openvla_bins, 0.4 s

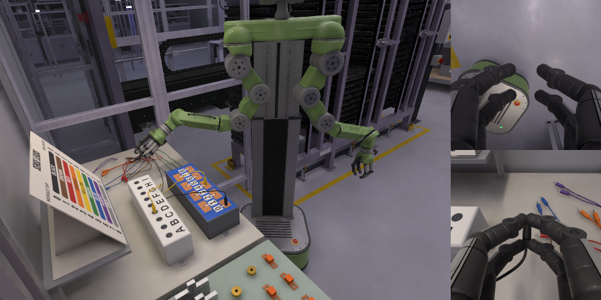R -409 17 1273, -69 70 -20, -59 -37 72, 0, tips 18 -4 147, 18 7 147, -18 9 147, -18 -8 147. L 783 139 1538, 7 87 49, 38 43 -82, 24, tips 18 20 146, 18 -20 147, -18 -20 147, -18 20 147. Base. Camera 1586, -6 -87 -49

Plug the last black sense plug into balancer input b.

131 105 53 130 103 110 0 128 128 128 128 128 128 128 128 128 128 128 128 128 128 128 128 128 128 47 128 128 128 128 128 128 128 128 128 128 128 128 128 128 128
